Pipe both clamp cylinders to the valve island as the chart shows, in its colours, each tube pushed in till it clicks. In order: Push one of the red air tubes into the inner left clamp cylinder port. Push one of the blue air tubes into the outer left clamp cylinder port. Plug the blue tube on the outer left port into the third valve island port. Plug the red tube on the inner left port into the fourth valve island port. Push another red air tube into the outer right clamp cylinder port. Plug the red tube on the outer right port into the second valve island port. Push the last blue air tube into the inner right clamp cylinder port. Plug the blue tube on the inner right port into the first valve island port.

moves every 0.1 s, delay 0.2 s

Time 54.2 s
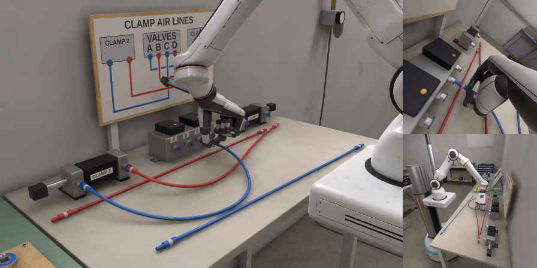C520 R509608522496600504568500574000t525556656i526576657m509564589r486561579l468560572e557472455

R493499507t502520489i502482489
R491498508t501522487i500480487
R491498508t503524486i503478486
hold
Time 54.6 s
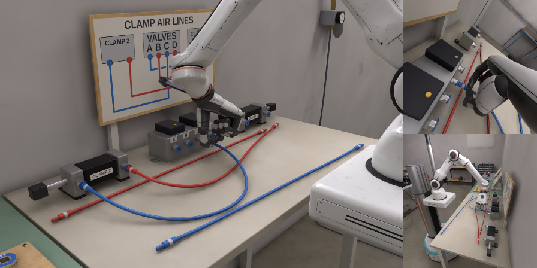C520 R508609523496600504568500573000t524556656i527576657m509564589r486561579l468560572e556473456

R494498505
hold
hold
R498499502500500500500t504521487i504481488m500499502r500500501l501499501
R501499499t502508494i502494494m500497505r500499502l501499502
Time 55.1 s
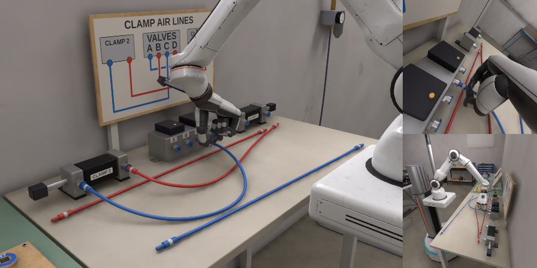C520 R507609524496600505568500573000t524556656i526576657m509564589r486561579l468560572e555473457

Rt501493500i499508499m500500509r500497508l502495507
Rt500487501i498513500m500499509r500496512l501497511
R501499500t500487501i498513500m500500507l501498509
Rt500492499i499507501r500499506
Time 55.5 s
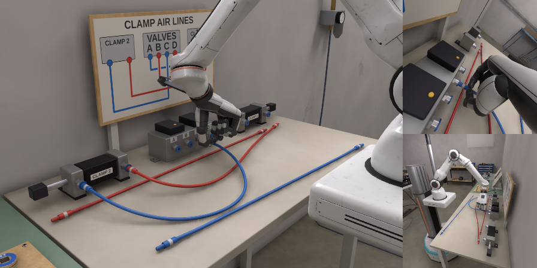C520 R507609523495600505568500573000t524555655i527578656m509562594r486560582l469558575e555473456

Rt500499499m499500503r500500503l500500502
R502498499i500499500m499500503
R503490498i500499500m500500503
R505481497m500500503
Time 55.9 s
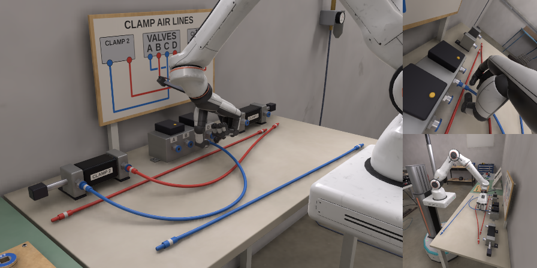C520 R507609524496600505568500573012t524543655i525590657m509562601r486557593l470555584e555473457

R509474496501504501500l501500500
R513473496502508503500
R514476498504511505500
R516481499505514507500
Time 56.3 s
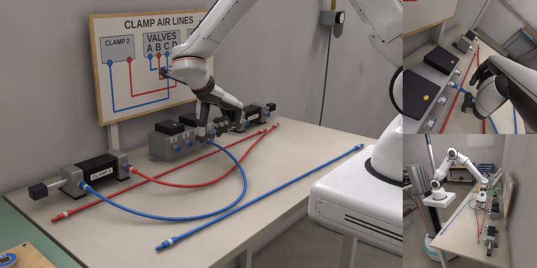C520 R509601522495600505570500572010t524544655i525590657m509562605r486557594l469555585e560469454

R516486500505515507500
R517488500505516507500
R518490502504517507500
R519492503502517506500
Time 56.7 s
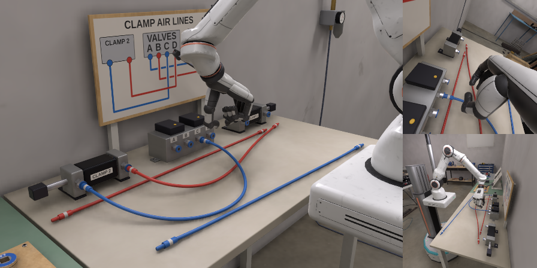C520 R515593522487598514582503556010t524544655i525590657m509562605r486557594l470555585e567464450

R519494505499517504500
R519495506498518503500
R518498508497518503500
R517501508497517503500
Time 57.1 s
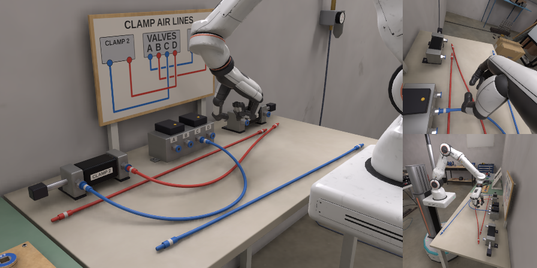C520 R522589524482596521594510534010t524544655i525590657m509562605r486557594l470555585e572462450

R517503510497517502500
R515504511496517501500
R513507512493517499500
R511509512491516498500
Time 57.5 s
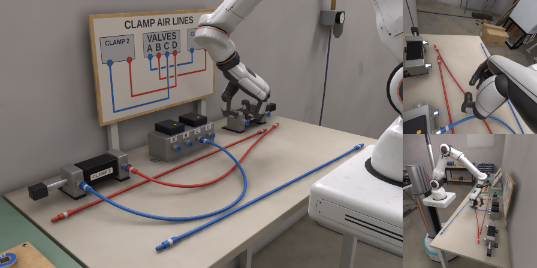C520 R530589528484596522599515506010t524544655i525590657m509562605r486557594l470555585e572463455

R509511512491515497500
R508512512491514496500
R508513511490512495500
R507513509491511496500
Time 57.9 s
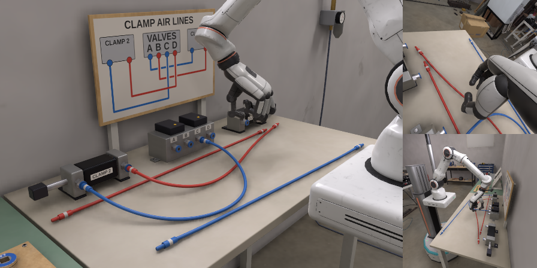C520 R535593533491599514597512480010t524544655i525590657m509562605r486557594l470555585e568470466

R506514508494509497500
R506515507497507498500
R506515505499503499500
R505514503
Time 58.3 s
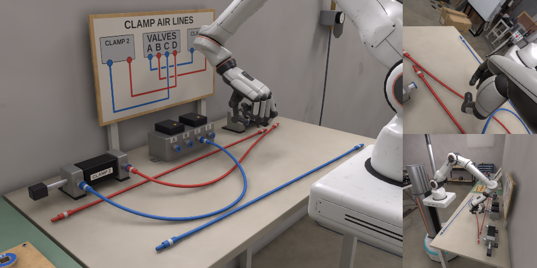C520 R538599537499600501592501462010t524544655i525590657m509562605r486557594l470555585e563481478

R502508502
hold
hold
hold
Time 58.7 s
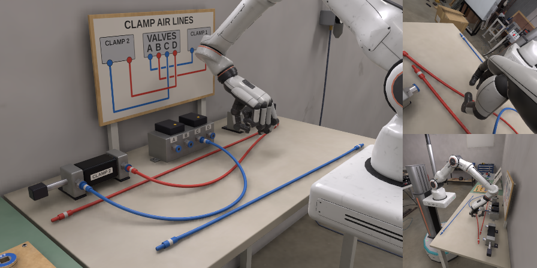C520 R540605539500600500591500459010t524544655i525590657m509562605r486557594l470555585e562485481

R500507500
R500514500
R500518500
R501518500
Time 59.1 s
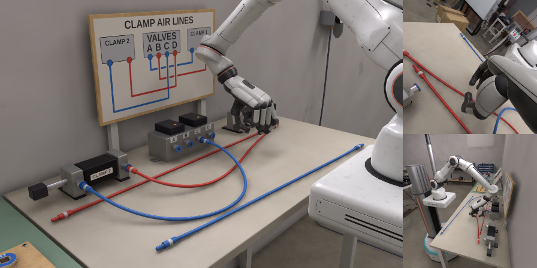C520 R540606539500600500591500459010t524544655i525590657m509562605r486557594l470555585e562485482

R501516500
R501513500
R500509500
R501506499
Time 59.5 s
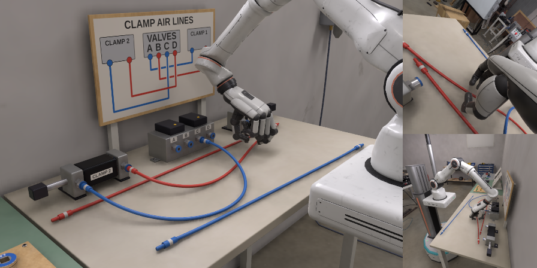C520 R540615539501600500591499459010t524544655i525590657m509562605r486557594l470555585e560490484

R501503499
hold
hold
R508499503500501501500
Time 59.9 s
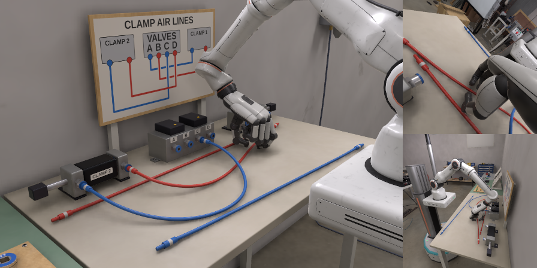C520 R540618540500600500591500459010t524544655i525589656m509562605r486557594l470555585e559491485

R515499507
R522499510500502500500
R525499512500503500500
R525499517500504500500
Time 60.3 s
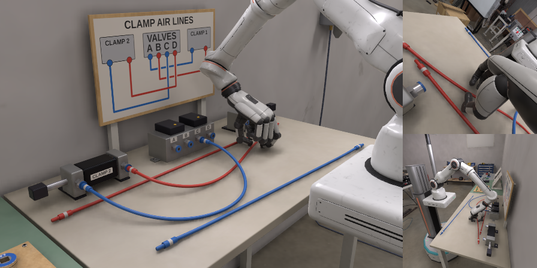C520 R544618542500600500591500458010t524544655i525589656m509562605r486557594l470555585e561491486

R523499520500504500500
R520500521500504500500
R519500523500505500500
R518499524500505499500
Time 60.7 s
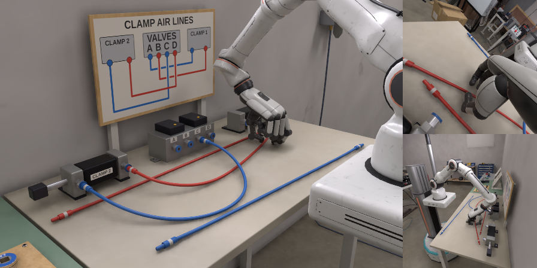C520 R554617550500600500588500453010t524544655i525589657m509562605r486557594l470555585e566491490

R518500525501504499500
R517500524501504500500
R517500524501504500500
R517500524501504500500
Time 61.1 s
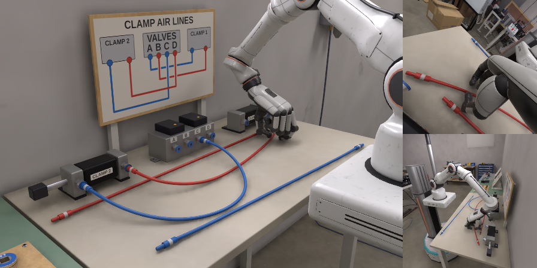C520 R562617561500600499585500447010t524544655i525589656m509562605r486557594l470555585e570497496

R517500524501504500500
R517500524501504500500t500500499
R516500524501504500500
R515500522501503500500i500499500
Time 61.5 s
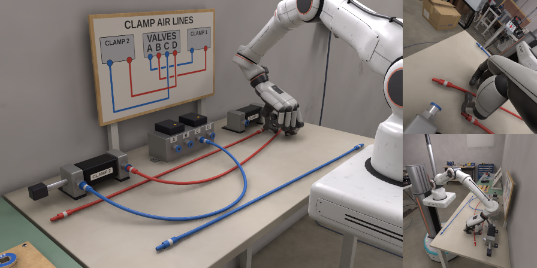C520 R569617572500600500581500441010t524544655i525589656m509562605r486557594l470555585e574505502

R514500519501502500500
R511500514
R506500509501501500500t500500501
R503500505
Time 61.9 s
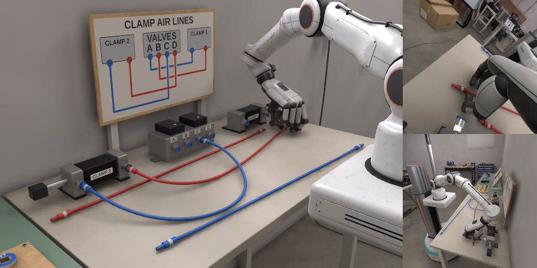C520 R576617581500600500578500437010t524544654i525589656m509562605r486557594l470555585e578514508

Ri499500501
hold
hold
hold
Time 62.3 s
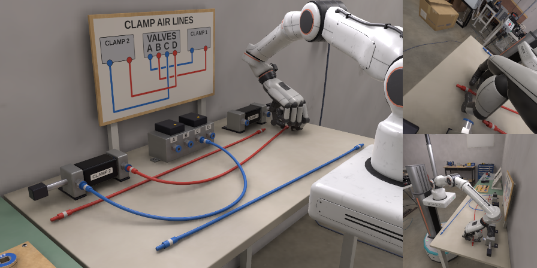C520 R577617584500600500578500437010t524544655i525588656m509562605r486557594l470555585e579517509

hold
R498500496500496501500i499501501
R497500494500492501500
R496501492500492500500
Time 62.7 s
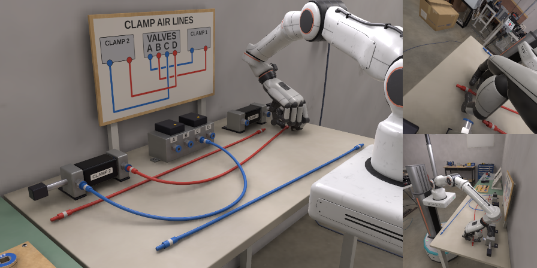C520 R577617583500600500578500437010t524544655i525588656m509562605r486557594l470555585e579517509

R496501493500494500500
R497501495
hold
Ri499502501
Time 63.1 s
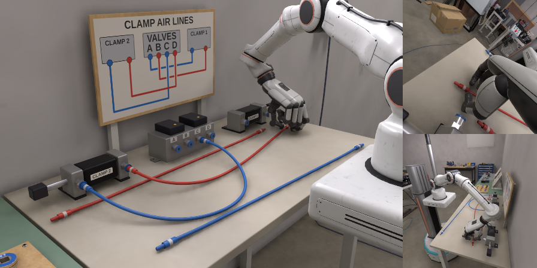C520 R576617582500600500584500446010t524544655i525588656m509562605r486557594l470555585e578512507

hold
Rt500503500i500498501
Rt500505500i500496501
Rt500505500
R499501498500499500500t500504500i501495501
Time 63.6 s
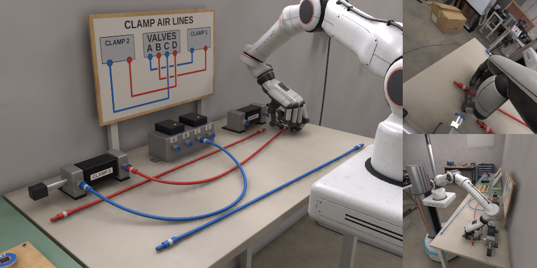C520 R575617581500600500584500446008t524546655i525588656m509562605r486557594l470555585e577511506

Ri501495500
R499501499t500503499i501495500
Rt500503499i500495500
Rt500503500i500496501
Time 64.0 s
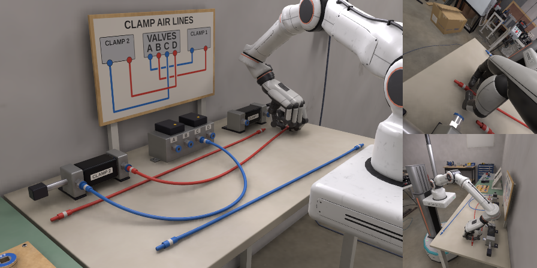C520 R575617581500600500585500447000t524550655i526582656m509562605r486557594l470555585e577511506

Rt500503500i500496501
Rt500504500i500501500
Rt501504498i501496498r500500499
Rt502512494i502488494m500500497r500501496l500501497
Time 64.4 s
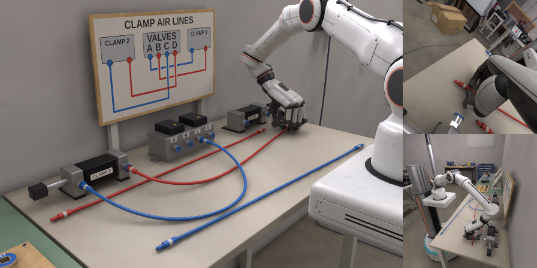C520 R575617581500600500585500447000t524553655i526579657m509562605r486557594l470555585e577511506

Rt503519489i504480489m500500495r500500496l501500496
Rt503521488i504479488r500500496l501501496
Rt503519489i504482489m500500495r500500496l501501496
Rt502515493i503486493m500500496r500500496
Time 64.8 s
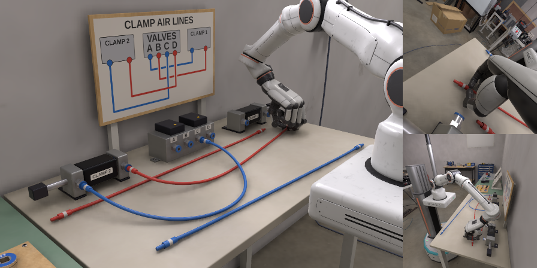C520 R575618581500600500585500447000t525555654i527576655m509562601r486557590l470556581e577511506

Rt501511495i502490496m500500496r500501496l500501497
Rt501509496i502492497m500500496r500501496l500501497
Rt501512494i502489494m500500496r499501496l500501497
Rt501515493i502487493m500500496r499501496l500501497
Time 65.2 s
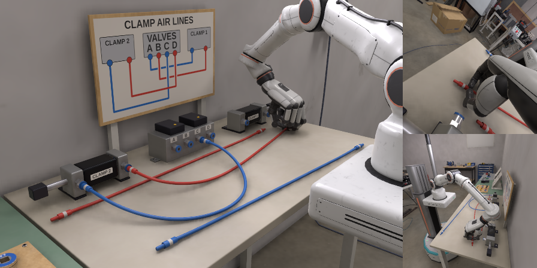C520 R575618581500600500585500447000t525555654i527576656m509562596r486558585l470557577e577511506

Rt502517491i503485491m500501496r499501497l500501497
Rt503519490i504483490
Rt503521488i504481488m500502498r500502498
Rt503522488i504480488l500500499
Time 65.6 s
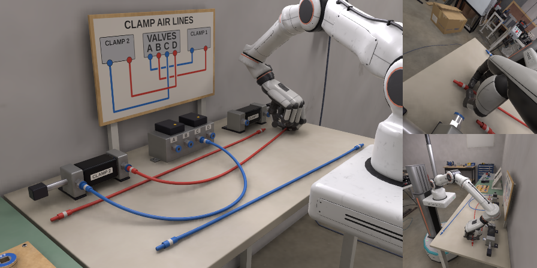C520 R575618581500600500585500447000t525555654i526576656m509562591r486559581l469559573e577511506

Rm500501499r500502499
R500498499
R500495499
R501490499t502521488i503481488
R500483499t502517491i503485491m500500499r499501498l500501499
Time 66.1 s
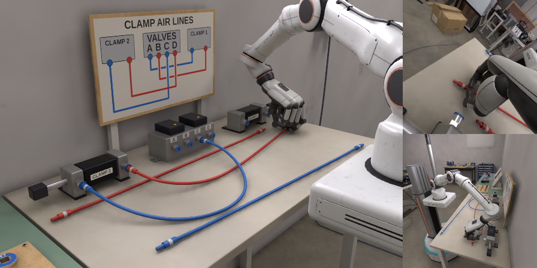C520 R575617581500600500585500447000t525556655i527575656m509564589r486561579l469559572e577511506

R499475496502496501500t501512494i501489494m500501498l500501498
R497470493505491502500t501510495i502491496l500501499
R495471488508488502500t501512494i502489495m500501500l501500500
R492475483510486502500t502514493i503487493m500499501r500500501l501499501
